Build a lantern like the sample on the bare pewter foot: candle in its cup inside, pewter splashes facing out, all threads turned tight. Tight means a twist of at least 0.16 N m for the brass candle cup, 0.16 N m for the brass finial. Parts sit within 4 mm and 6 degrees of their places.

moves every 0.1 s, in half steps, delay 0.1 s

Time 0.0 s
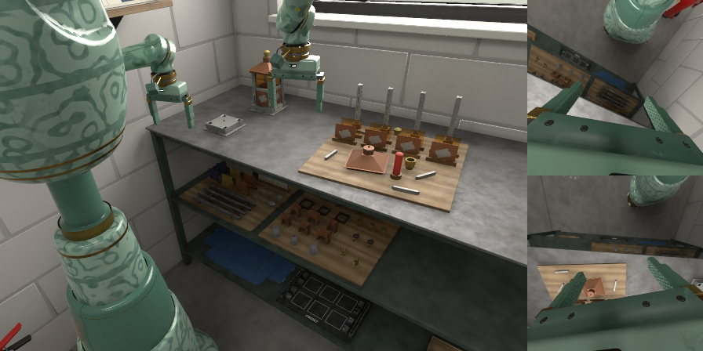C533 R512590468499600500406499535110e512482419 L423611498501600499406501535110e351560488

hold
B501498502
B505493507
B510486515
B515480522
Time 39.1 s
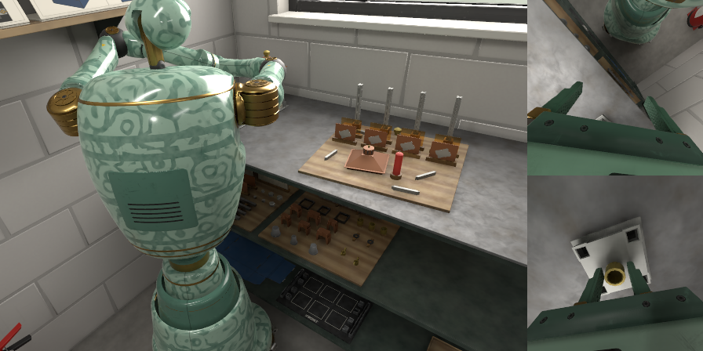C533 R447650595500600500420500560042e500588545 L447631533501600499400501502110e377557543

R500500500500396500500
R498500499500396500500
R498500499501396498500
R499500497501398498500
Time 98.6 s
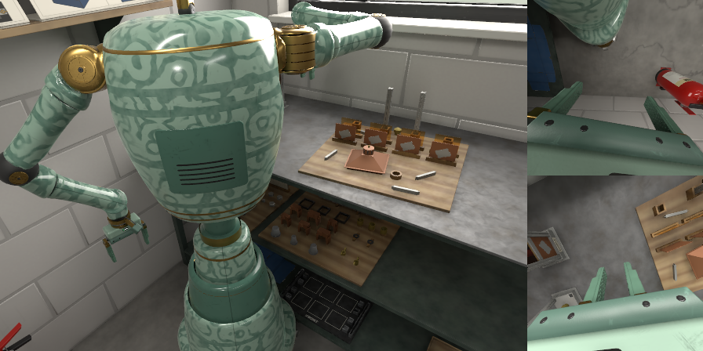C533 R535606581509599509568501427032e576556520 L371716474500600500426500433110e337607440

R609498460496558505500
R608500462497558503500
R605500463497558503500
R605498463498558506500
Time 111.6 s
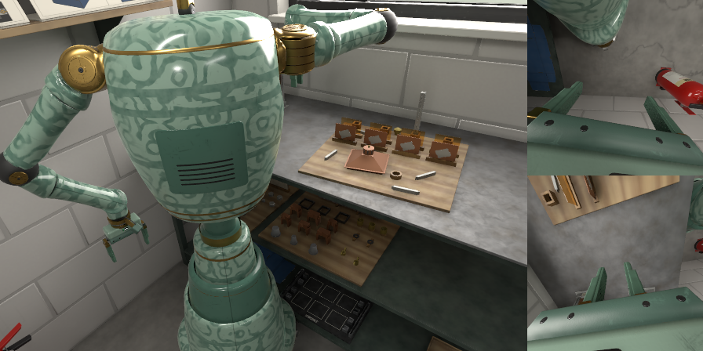C533 R524607564499600500443500418032e577552518 L371716474500600500426500433110e337607440

R608500477
R607500479498498499500
R607498479
R605498478501498498500
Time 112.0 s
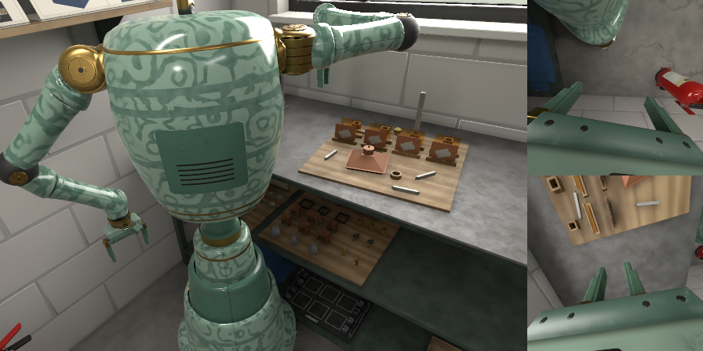C533 R547607560499600500444499417032e586554501 L371716474500600500426500433110e337607440

R605500478501498498500
R605500480
R605498480500498500500
R605498480
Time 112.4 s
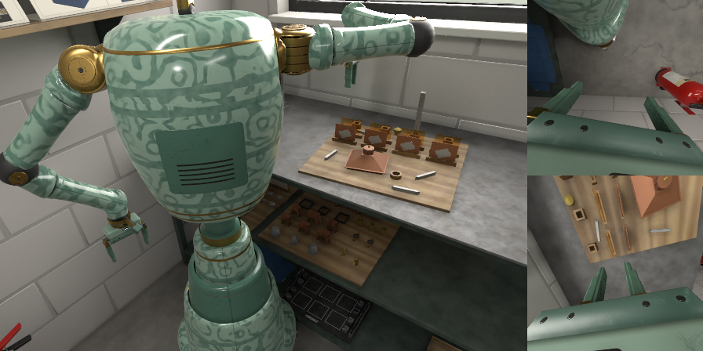C533 R570607555499600500445500417032e590554487 L371716474500600500426500433110e337607440

R605498478
R605498478499498497500e505504474
R605498478e504508480
R605500480501498498500e501506487
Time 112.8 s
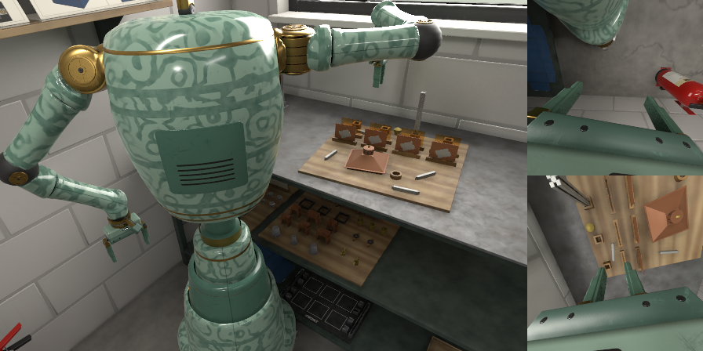C533 R593606551499600500446499416032e591554479 L371716474500600500426500433110e337607440

R605500480e503504493
R605498480
R597498481500498500500
R585498484
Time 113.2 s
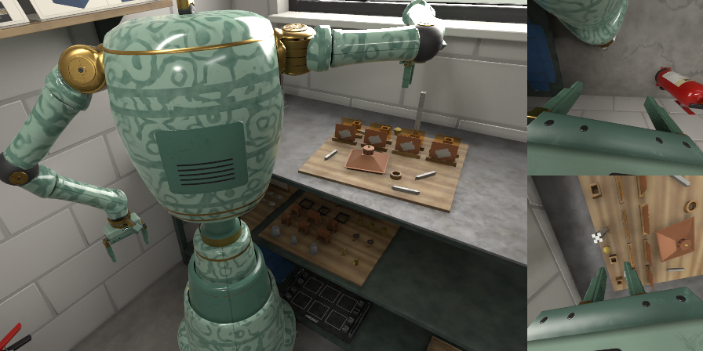C533 R615606546499600500447500415032e591555477 L371716474500600500426500433110e337607440

R564506488
R535518494
R513520499
R504510502
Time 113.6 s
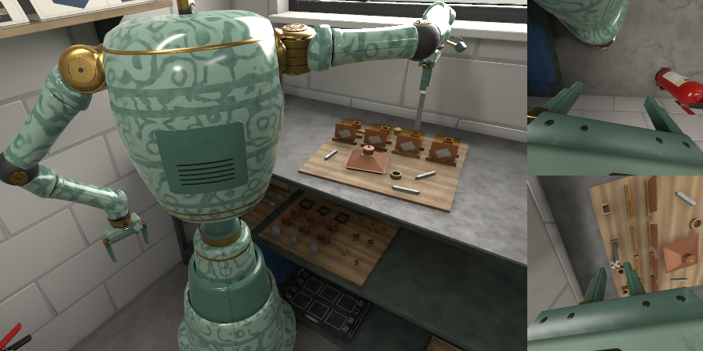C533 R627609543498600500448499415032e591555481 L371716474500600500426500433110e337607440

hold
hold
hold
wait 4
R499516497501500498503
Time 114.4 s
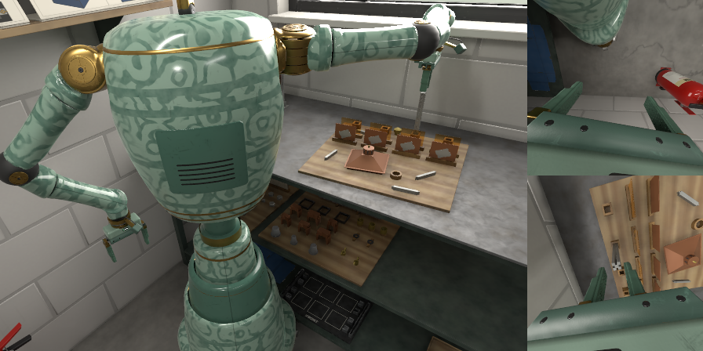C533 R627610544499600500448500415032e591555481 L371716474500600500426500433110e337607440

R500532496499500497500
R501546494
R499552497
R501546498
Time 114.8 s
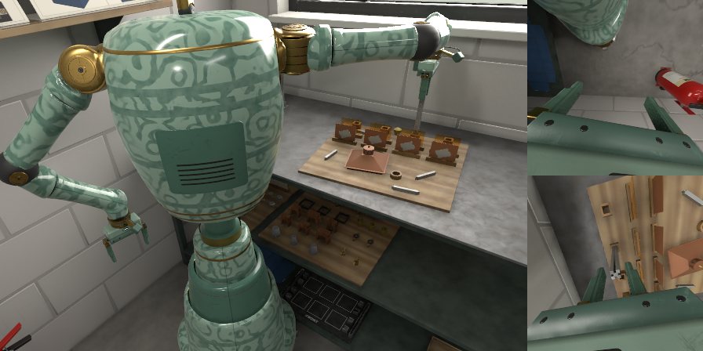C533 R627618543500600500448500415035e591555481 L371716474500600500426500433110e337607440

R501534498
R500518500
hold
hold
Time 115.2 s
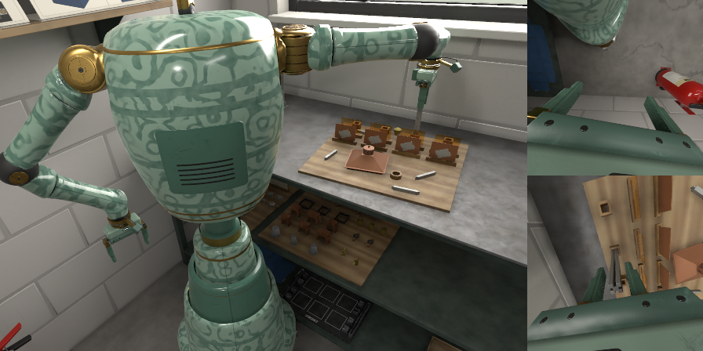C533 R627624543500600500447500415035e591556482 L371716474500600500426500433110e337607440

hold
R500498500500500500465
hold
hold
hold
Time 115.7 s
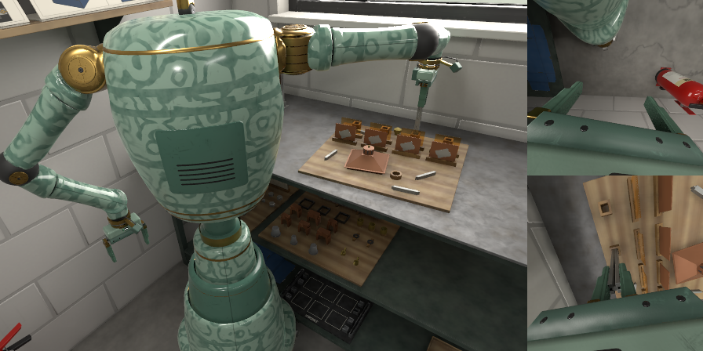C533 R627624543500600500447500415016e591556482 L371716474500600500426500433110e337607440

R498490499
R498476499
R500460500
R498450499
R481456509
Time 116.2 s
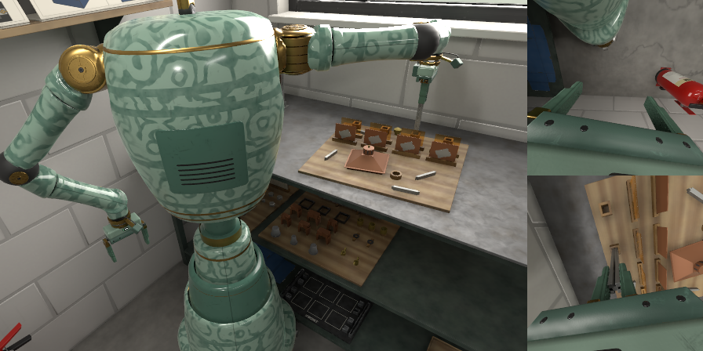C533 R627619543500600500448500415016e591555481 L371716474500600500426500433110e337607440

R450474526500502500500
R423488541
R408496547500502500500
R402498549
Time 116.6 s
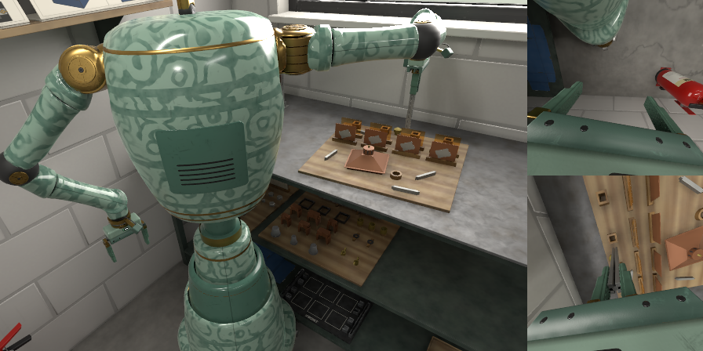C533 R618613548501600500447500415016e591554481 L371716474500600500426500433110e337607440

R400498550502502501500
R401498553
R401498553499502502500
R402500551499502502500
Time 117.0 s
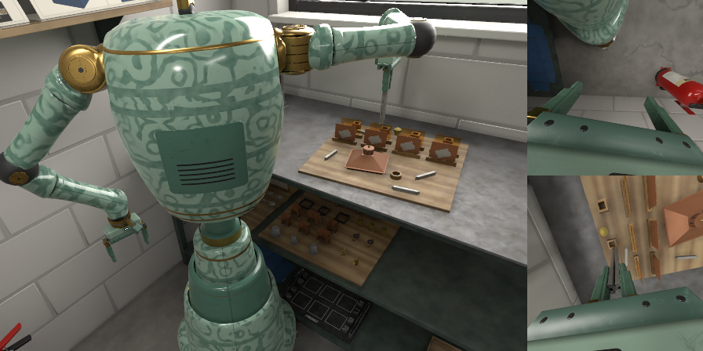C533 R597613559501600500446501416016e590554487 L371716474500600500426500433110e337607440

R402500551
R400498550502502501500e483498560
R399498548e480494561
R398496545e474490565
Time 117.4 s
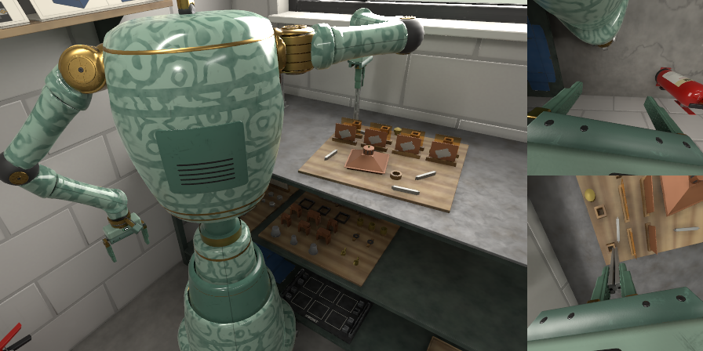C533 R575613570501600500444500417016e587555499 L371716474500600500426500433110e338606440

R397496541500502500500e470492563
R396498538
R394498533
R393498530
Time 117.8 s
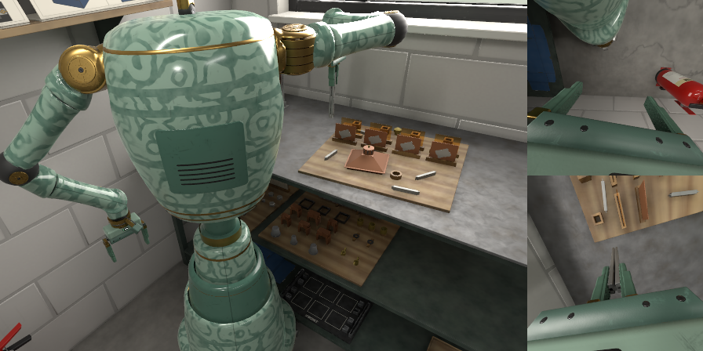C533 R553613580501600500443500418016e581553513 L371716475500600500426500433110e337607440

R394498528502502501500
R393498526
R392496523499502502500
R391498521499502502500
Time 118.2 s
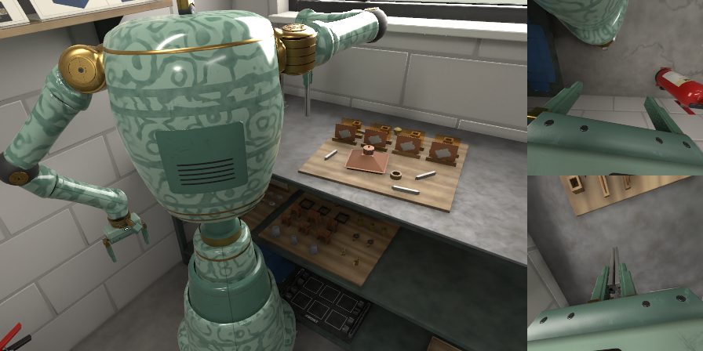C533 R530613586501600500442501418016e571552526 L371716474500600500426500433110e337607440

R390498518502502501500
R391498516502502501500
R391496516
R392498514500502500500
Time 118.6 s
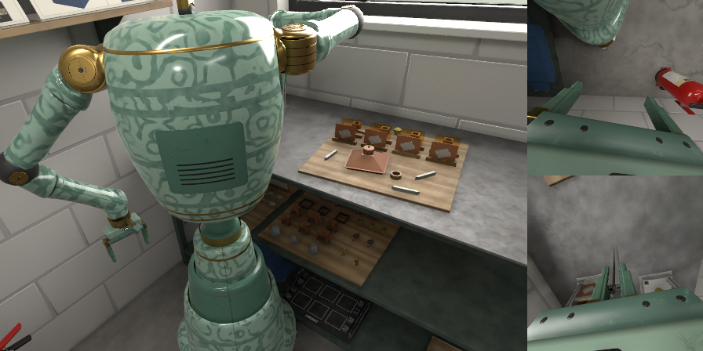C533 R506613590501600500441500419016e556552539 L371716474500600500426500433110e337607440

R392498514
R391498516
R391498516502502501500e407494528
R396498514
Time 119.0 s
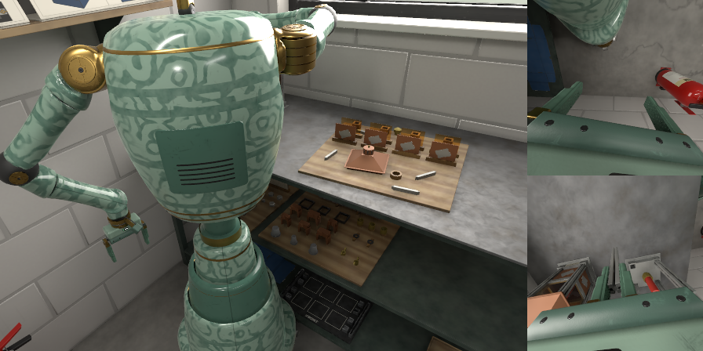C533 R483613594501600499440500420016e538551548 L371716474500600500426500433110e337607440

R408498512
R433508508
R465520505
R490522502
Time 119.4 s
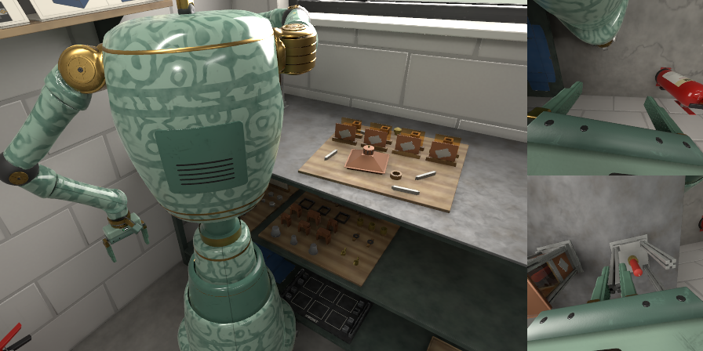C533 R463614597501600500439500420016e519552552 L371716474500600500426500433110e338607440

hold
hold
hold
hold
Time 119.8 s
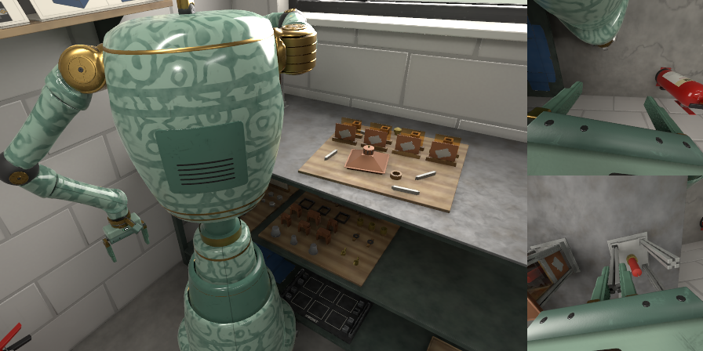C533 R462617597500600500439500420016e517554552 L371716474500600500426500433110e338607440

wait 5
R501500498500502500500
R502504496
R502506496
R502508496498502499500
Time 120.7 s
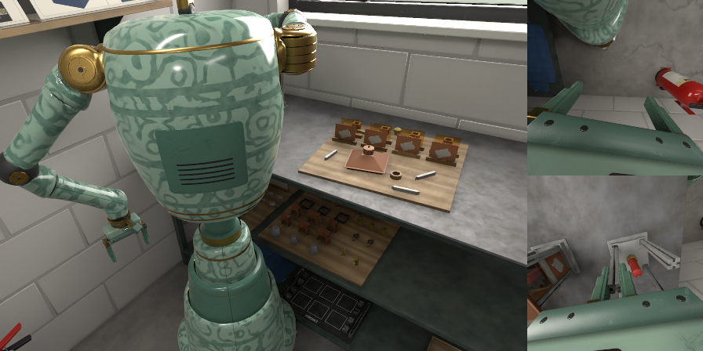C533 R462618597501600500439500421016e518554552 L371716474500600500426500433110e338607440

R501508498
R502512496
R501498498500500500500
hold
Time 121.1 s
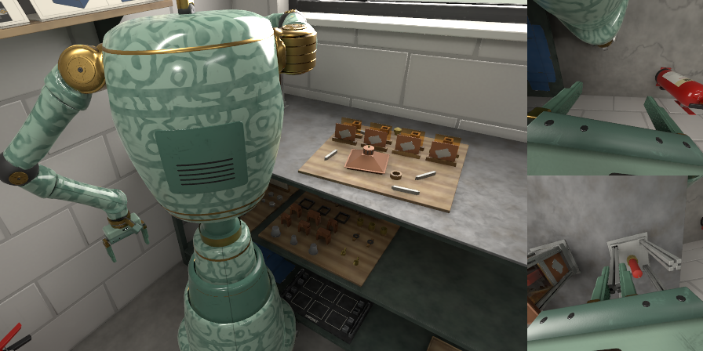C533 R462619597501600500438500421016e518554552 L371716474500600500426500433110e338607440

hold
hold
hold
hold
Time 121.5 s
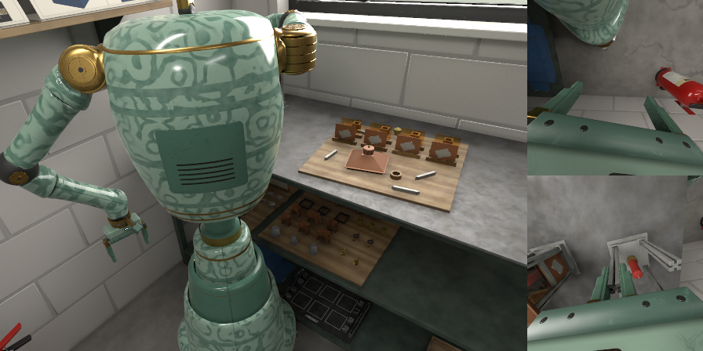C533 R462619597501600500438500421016e518554552 L371716475500600500426500433110e338607440

R499486502498498499500
R498476504
R499480502
hold
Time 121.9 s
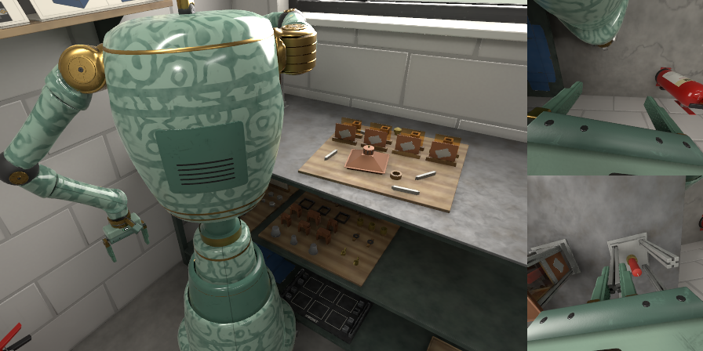C533 R462616597501600499439500421016e517553552 L371716475500600500426500433110e338607440

hold
hold
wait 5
R501500498
R501504498
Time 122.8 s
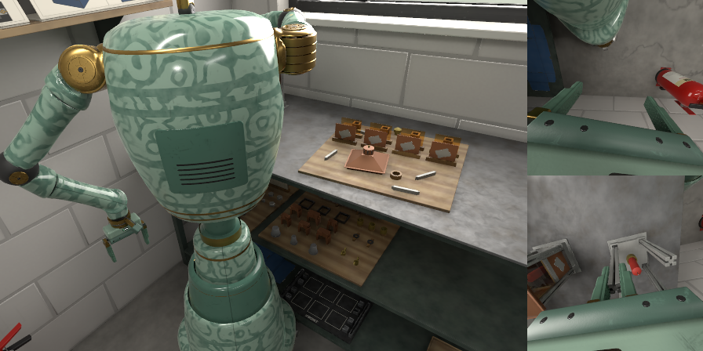C533 R462616597501600499439500421016e517553552 L371716474500600500426500433110e338607440

R502508496
R502508496
R502508496
R501508498
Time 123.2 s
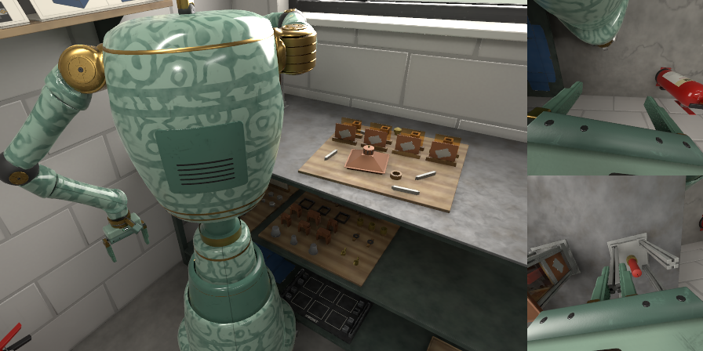C533 R462617597501600499439500421016e517554552 L371716474500600500426500433110e338607440

R501508498
R501508498
R501510498
R501510498
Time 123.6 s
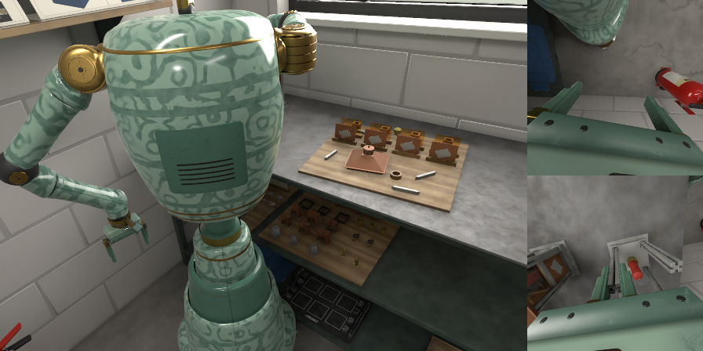C533 R462620596501600499439500421016e517555552 L371716474500600500426500433110e338607440

R501508498
R501508498
R501508498
R500508500
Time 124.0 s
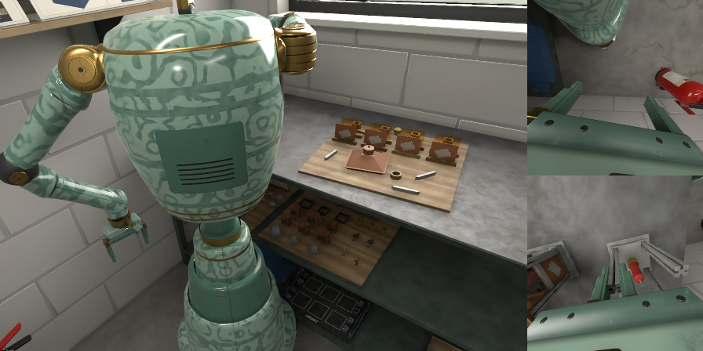C533 R462622596501600499439500421016e517557552 L371716474500600500426500433110e338607440

R500508500
R499504497
R499502497
hold
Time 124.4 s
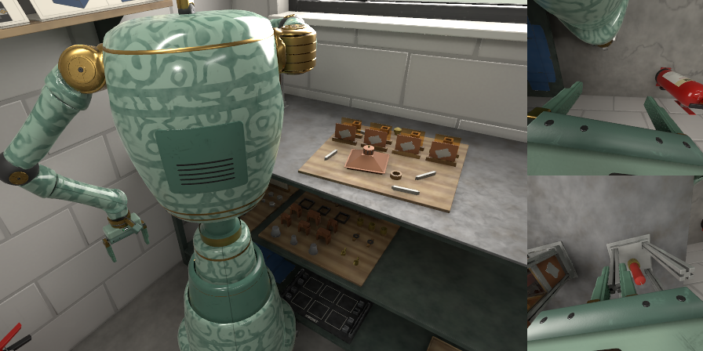C533 R462624597501600499439500421016e517558552 L371716474500600500426500433110e338607440

R501504498
R501506498
hold
R500498500
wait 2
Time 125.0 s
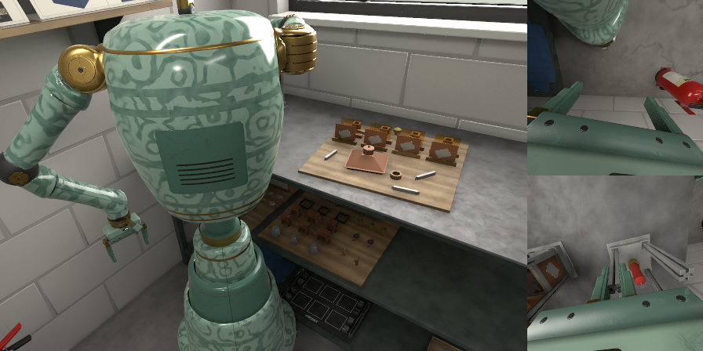C533 R462624597501600499439500421016e517558552 L371716474500600500426500433110e338607440

hold
hold
hold
R501500498500500500516
hold
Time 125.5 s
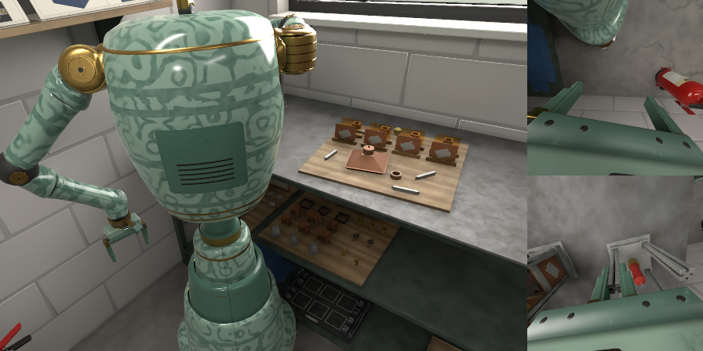C533 R462624597501600499439500421016e517558552 L371716474500600500426500433110e338607440

hold
hold
R500492500
R500478500
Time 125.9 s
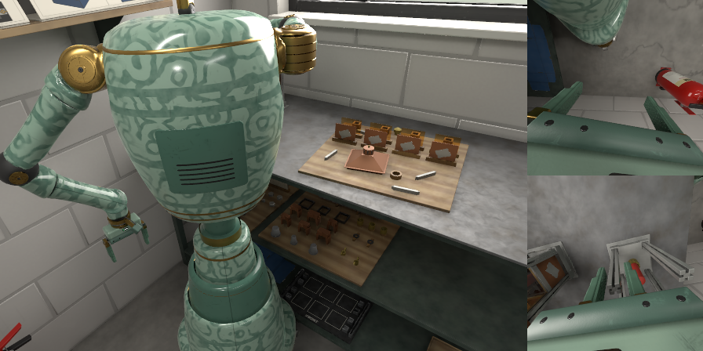C533 R462624596501600499439500421032e517558552 L371716474500600500426500433110e338607440

R498460499
R500446500
R501438498
R501438498
